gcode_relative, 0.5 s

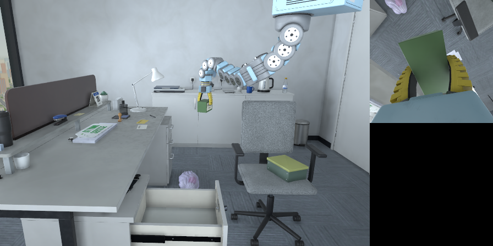R 744 -66 981, -1 0 -100, -90 -43 0, 65. Base. Camera -538 1202 1308, 74 -62 -25, -64 -77 0

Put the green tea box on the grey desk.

G91 G1 X0.0 Y0.0 Z0.0 A0.0 B0.0 C0.0 S61.3
M100 (base) 87.7 97.7 4.1
